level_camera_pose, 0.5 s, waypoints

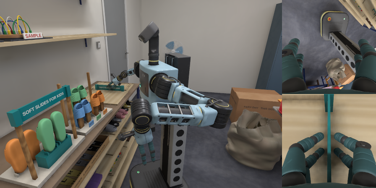R -330 550 1602, -75 64 15, 20 0 98, 19, tips 19 -17 131, 19 18 131, -19 18 131, -19 -18 131. L 2 456 566, 3 92 39, -32 -36 88, 112, tips 19 66 131, 19 -66 131, -19 -66 131, -19 66 131. Base. Camera 594, -1 37 93, 100 2 0
R418637651425564515520500598019t500500500i500500500m500500500r500500500 L501614391503592539468464588112t500500500i500500500m500500500r500500500 B500500500

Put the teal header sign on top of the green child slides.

R418638651425564515520500598008t500507500i500496500m500495500r500505500 L501614391503592538468465588112
